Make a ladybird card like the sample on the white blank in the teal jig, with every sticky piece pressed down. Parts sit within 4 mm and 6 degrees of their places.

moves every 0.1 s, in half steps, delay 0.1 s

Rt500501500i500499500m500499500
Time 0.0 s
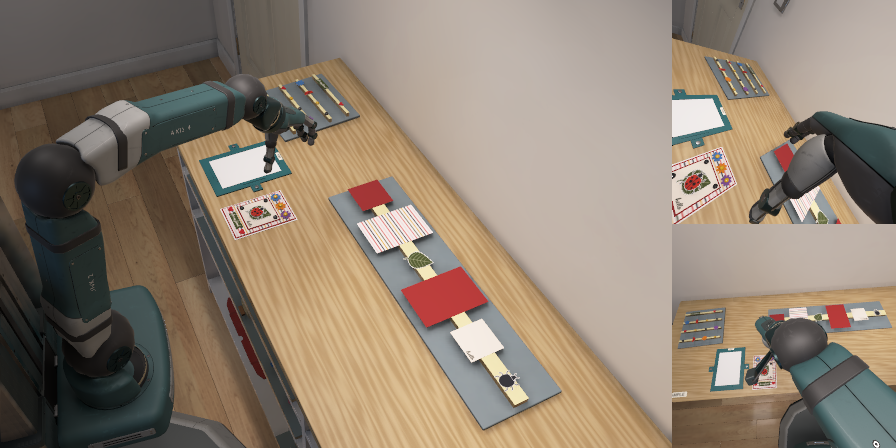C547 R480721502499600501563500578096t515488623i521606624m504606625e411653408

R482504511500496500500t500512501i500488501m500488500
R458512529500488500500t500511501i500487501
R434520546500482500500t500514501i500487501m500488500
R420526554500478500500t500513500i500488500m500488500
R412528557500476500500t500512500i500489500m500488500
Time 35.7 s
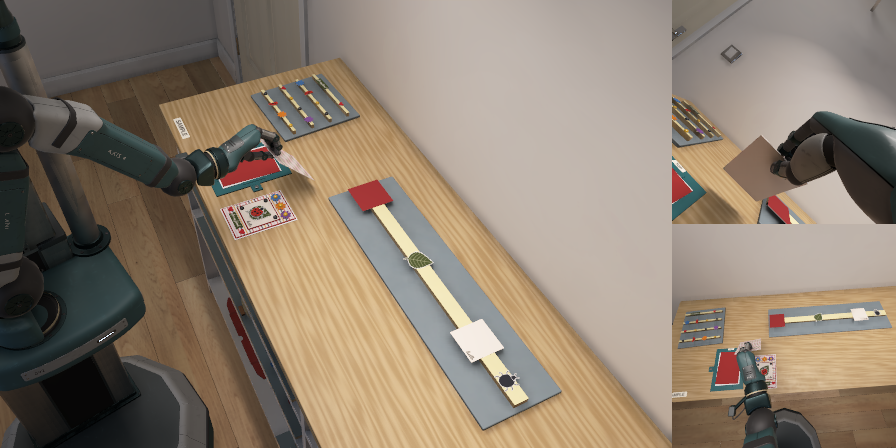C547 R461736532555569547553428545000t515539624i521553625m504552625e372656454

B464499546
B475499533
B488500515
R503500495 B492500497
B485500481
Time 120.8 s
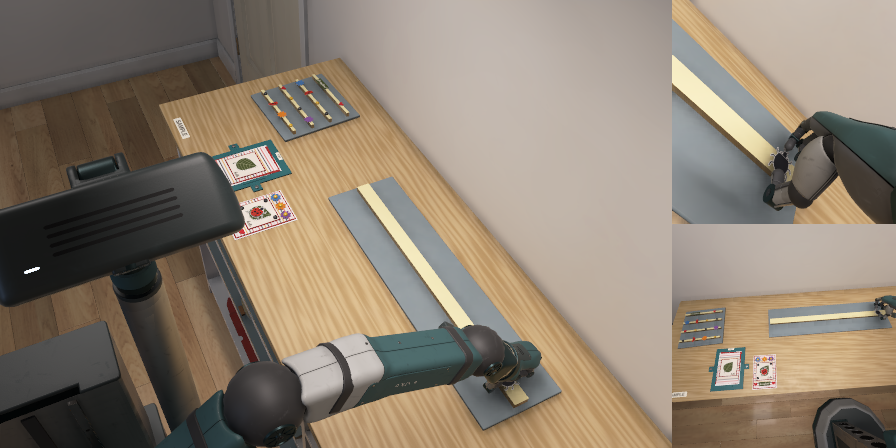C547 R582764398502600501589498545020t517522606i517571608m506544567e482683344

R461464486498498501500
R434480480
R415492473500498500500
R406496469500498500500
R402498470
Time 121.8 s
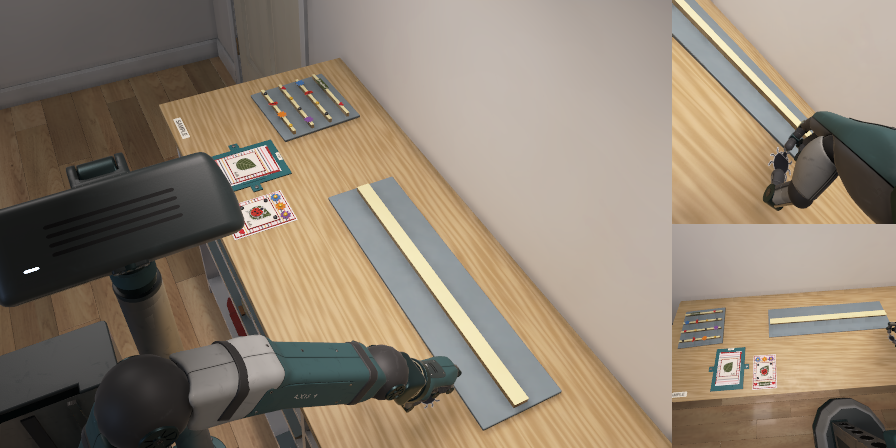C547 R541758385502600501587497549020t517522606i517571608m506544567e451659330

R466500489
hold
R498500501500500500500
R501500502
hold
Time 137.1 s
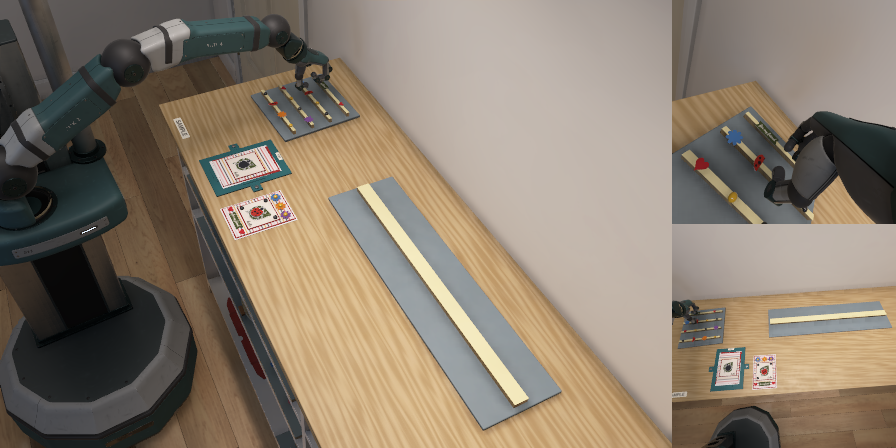C547 R490758612499600499584501555016t517525606i517569608m506544574e394697546

R485528513502498499500
R485532513
R488528508
R493524504500498500500
R497520503
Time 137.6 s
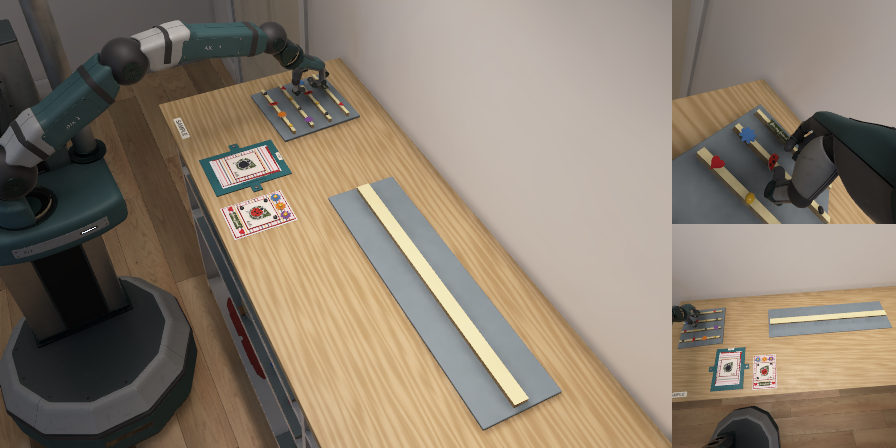C547 R487765615500600500583500556016t517525606i517569608m506544574e393697547

R498512501
hold
hold
hold
Rt500505500i501495500
hold
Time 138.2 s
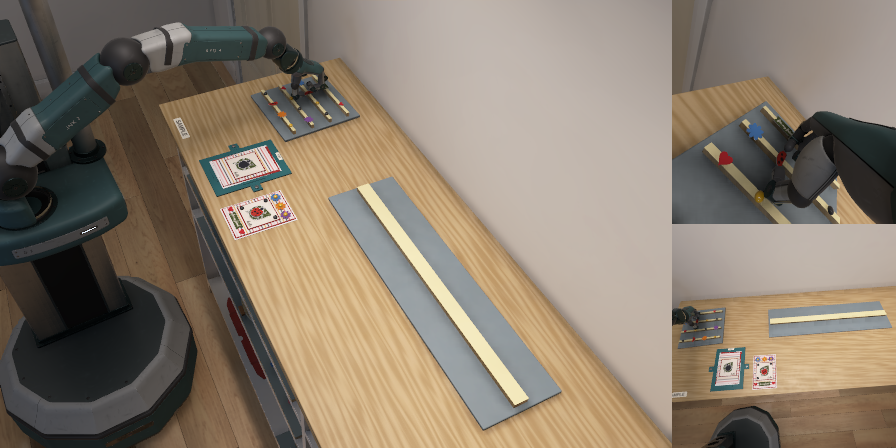C547 R487767615500600500583500556015t517526606i517568608m506544574e393697547

Ri501495500
Rt500499500i500499500
Rt500500499i500498499m500500499
R500500500m500500497
Rt500501499i500497499
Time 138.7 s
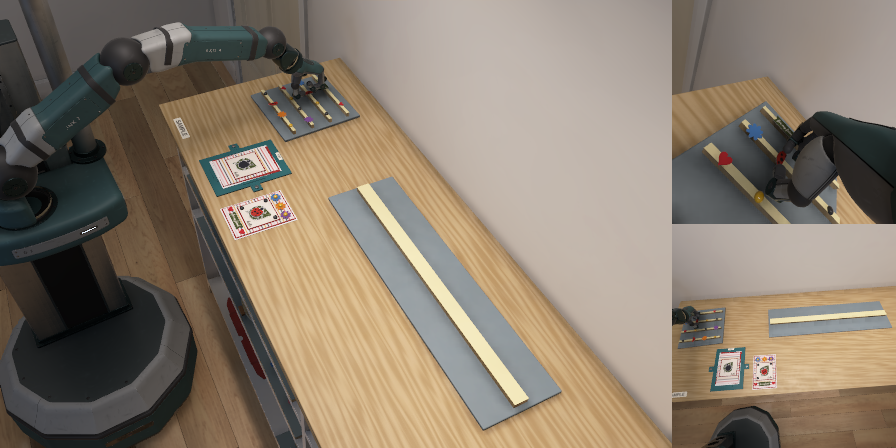C547 R487767615500600500583500556011t517528606i518564607m507544573e393697547

R500500500m500500497
Rt500502500m500500497
Rm500500497
R500496500
R498476499
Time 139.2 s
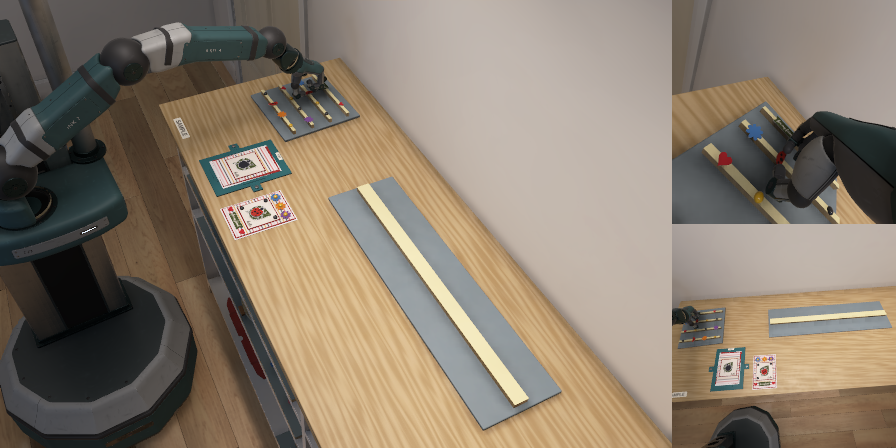C547 R487767615500600500583500556010t518528607i518564608m507544569e393697547

R493454496501500498500
R470456484
R445470470500498500500
R423484458
R409494451
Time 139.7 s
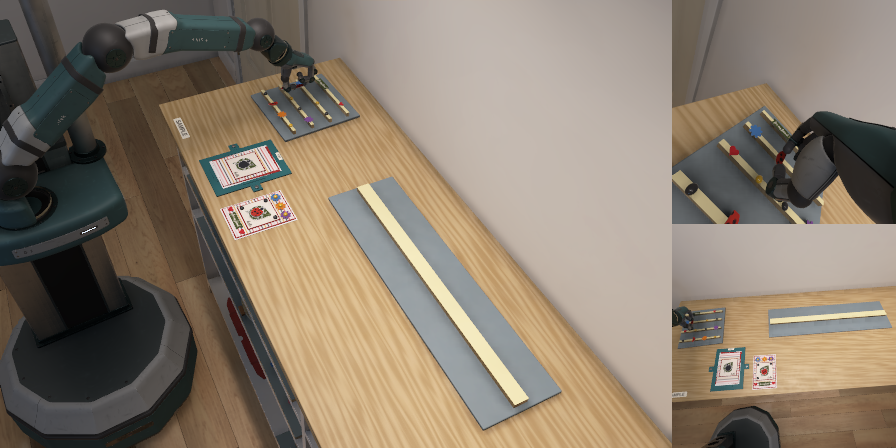C547 R476758609501600501582499557010t518528607i518564608m507544568e384682541

R404498449500498500500
R404498449
R404498451499498502500
R404500451499496502500
R407500452
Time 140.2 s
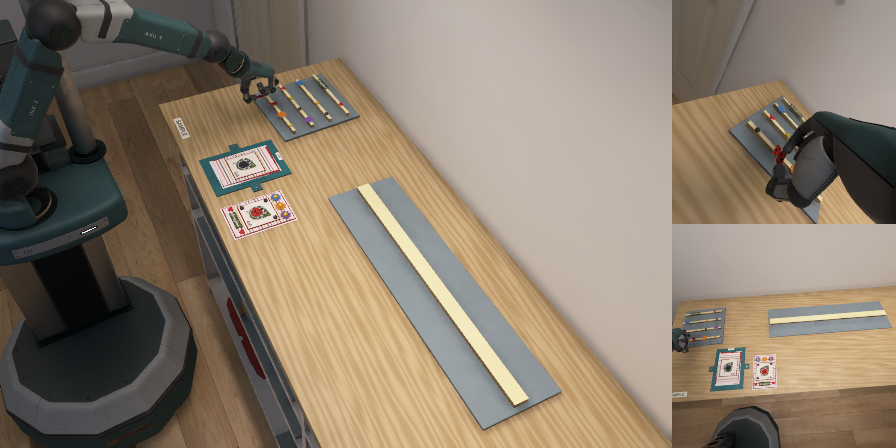C547 R451758596501600501581498558010t518528607i518564608m507544568e366664530

R411500453499498502500
R426500461499498502500
R441500469
R466500483498498501500
hold
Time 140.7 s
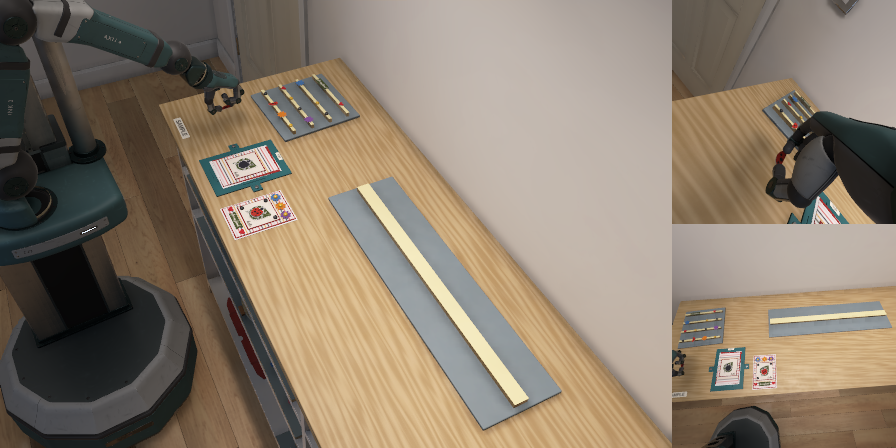C547 R434758586501600501580499560010t518528607i518564608m507544568e353657521

hold
hold
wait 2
R501498502
hold
hold
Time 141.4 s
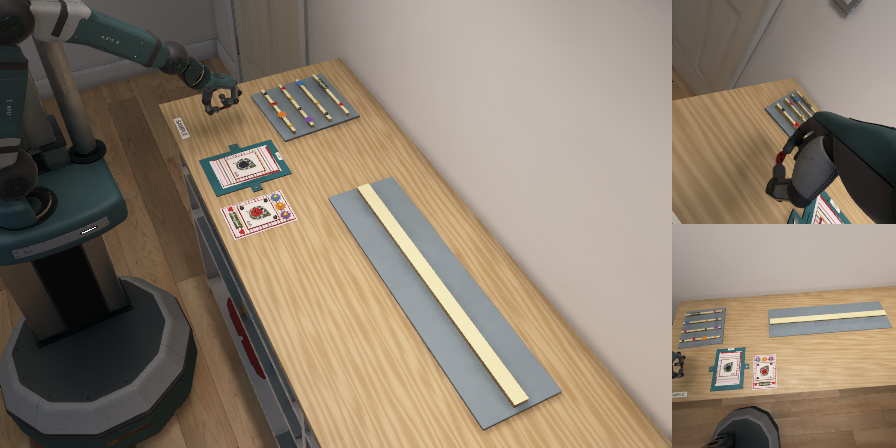C547 R434758586501600500580499560010t518528607i518564608m507544568e353657522

hold
B504500499
R500500500500500500500 B515500494
B530500487
B543499480
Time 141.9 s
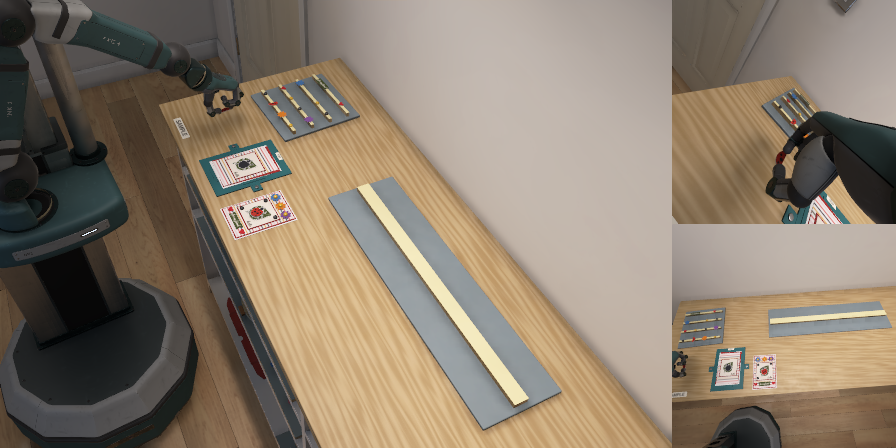C547 R438758580501600500581499559010t518528607i518564608m507544568e356657516

R499498498 B553499475
B558499474
R499500498 B558499475
B552499476
B542499481
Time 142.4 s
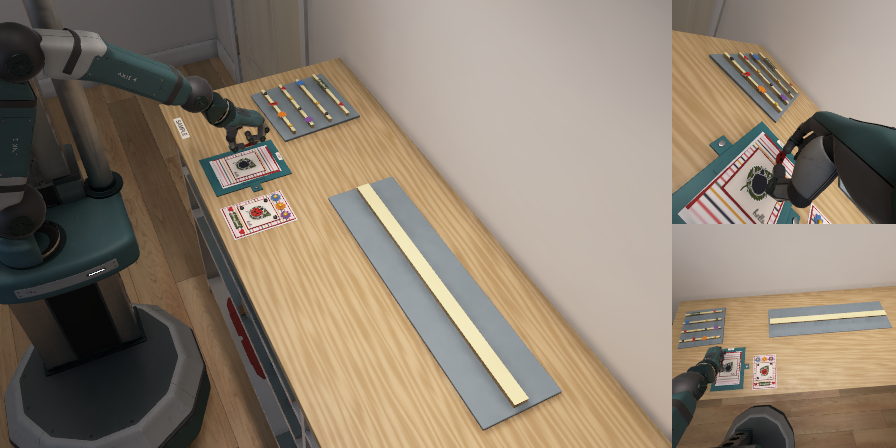C547 R456758542500600500586499551010t518528607i518564608m507544568e369657487

B528499487
R499500502 B513500495
B506500507
B510500522
R501498498 B520500538
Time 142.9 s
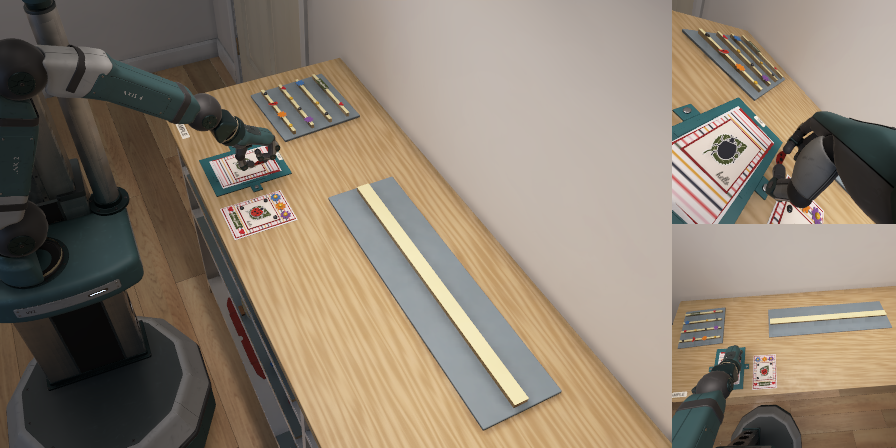C547 R460758535501600500586499551010t518528607i518564608m507544568e373657479

R501498498 B528501551
R498500501 B534502563
R499500502 B537502570
B539502571
R500500500 B539502570
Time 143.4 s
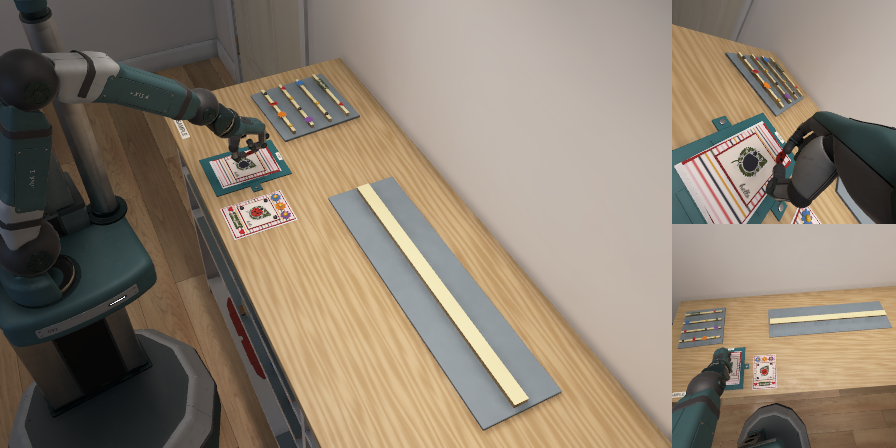C547 R453758544500600500572499569010t518528607i518564608m507544568e381657470

B537502567
B532502560
B525501547
B517501531
R500500500 B509500515
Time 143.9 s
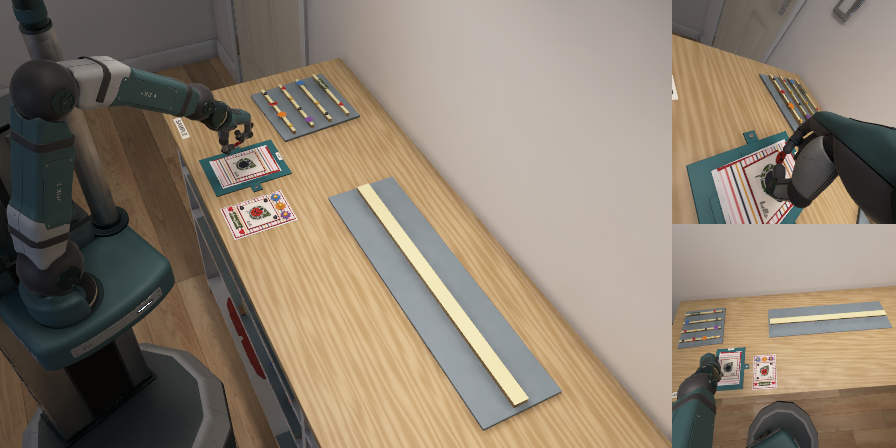C547 R445758551500600501557499582010t518528607i518564608m507544568e390657464

R501500498
hold
hold
hold
hold
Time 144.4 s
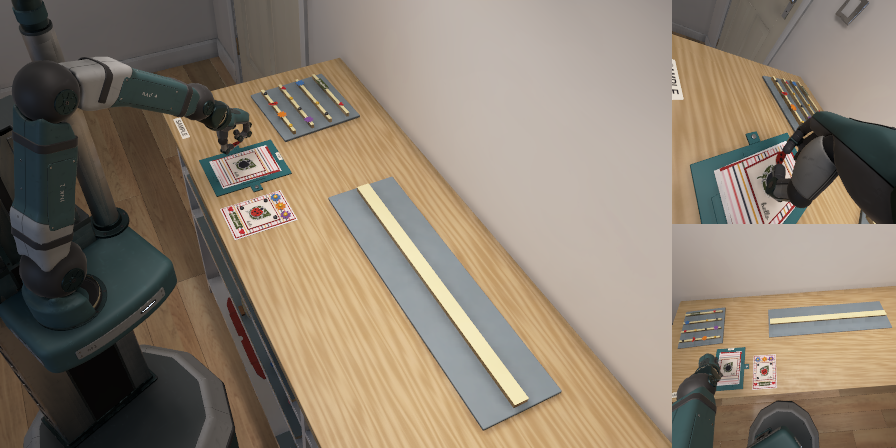C547 R445758551500600500557499582010t518528607i518564608m507544568e390657464

R507520490500502500500
R513538480500506500500
R513542480
R510534485498504501500
R505528490
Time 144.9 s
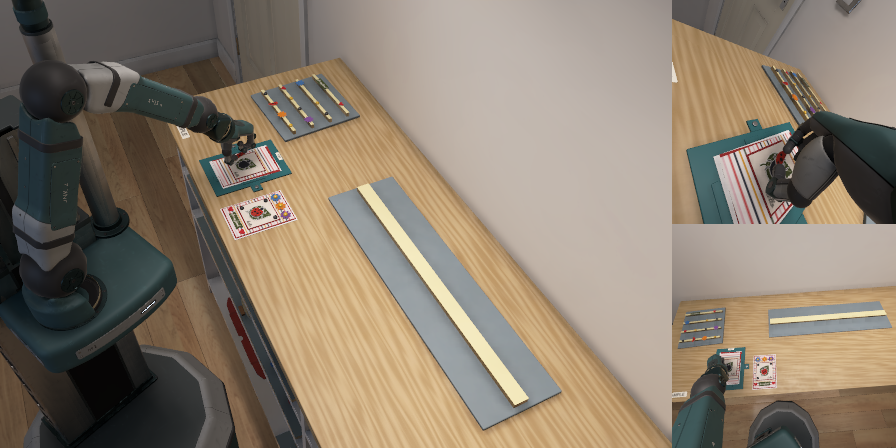C547 R448766547500600500559500581010t518528607i518564608m507544568e393658466

R505522494500502500500
R501514498
Ri500498500
R500500500t500501500i500499500
Rt500499500i500501500
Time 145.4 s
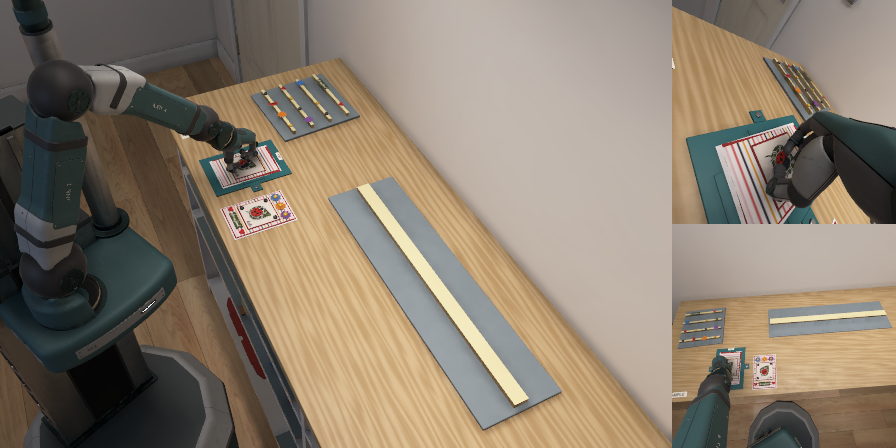C547 R448769546500600500560500580010t518528607i518564608m507544568e394659467

Rt500497500i500503500
hold
Rt500499500m500500502
Rm500500504
Rm500500505
R500498500
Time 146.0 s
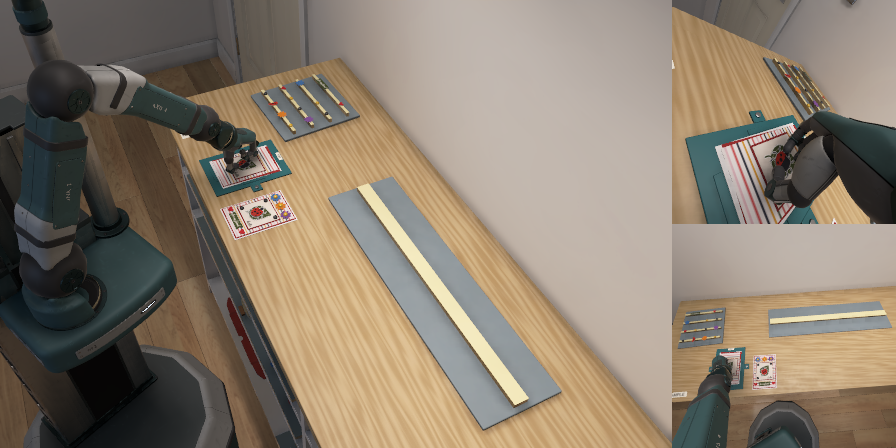C547 R448769546500600500560500580014t518526607i518567608m507544571e394659467

R500494500
R500490500
Rm500500501
hold
hold
